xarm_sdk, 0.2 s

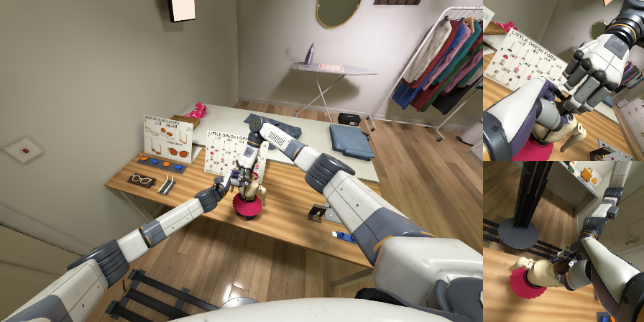R 582 -109 330, 0 0 -100, -76 65 0, 22, tips 15 27 124, 24 64 126, 6 64 125, -10 40 65, -21 39 59. L 583 -101 302, 8 -93 -35, -100 -9 0, 19, tips 15 -24 124, 15 -70 125, 6 -45 63, -10 -43 56, -22 -42 51. Base. Head -8 46. Camera 129 -11 894, 69 -10 -72, -14 -99 0
right.set_servo_cartesian([582.4, -109.1, 330.3, 179.9, 0.1, -130.6])
right.set_gripper_position(194)
right.move_thumb(14.7, 27.3, 124.2)
right.move_index(23.7, 64.2, 125.6)
right.move_middle(5.9, 64.4, 125.4)
right.move_ring(-9.6, 40.3, 65.2)
right.move_little(-21.1, 38.8, 59.0)
left.set_servo_cartesian([582.7, -101.3, 301.9, -179.8, -69.8, -85.1])
left.set_gripper_position(167)
left.move_thumb(15.3, -23.8, 124.1)
left.move_index(15.1, -70.1, 124.9)
left.move_middle(6.4, -45.3, 62.7)
left.move_ring(-10.1, -43.0, 55.9)
left.move_little(-21.8, -41.7, 51.0)
base.move(0.0, 0.0, 0.0)
head.move(-8.1, 45.8)

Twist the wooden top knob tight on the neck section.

right.set_servo_cartesian([583.0, -109.1, 329.9, 179.9, 0.1, -130.6])
right.set_gripper_position(52)
right.move_thumb(17.7, 52.3, 116.2)
right.move_index(21.7, 52.2, 121.6)
right.move_middle(5.9, 52.4, 120.4)
right.move_ring(-9.6, 40.4, 62.9)
right.move_little(-20.1, 38.8, 56.0)
left.set_servo_cartesian([583.2, -100.8, 301.6, -180.0, -69.7, -84.9])
left.set_gripper_position(30)
left.move_thumb(17.5, -55.9, 112.1)
left.move_index(20.2, -38.3, 112.8)
left.move_middle(6.4, -44.6, 62.4)
left.move_ring(-10.2, -43.2, 55.7)
left.move_little(-21.1, -40.8, 51.7)
base.move(0.0, -0.1, 0.0)
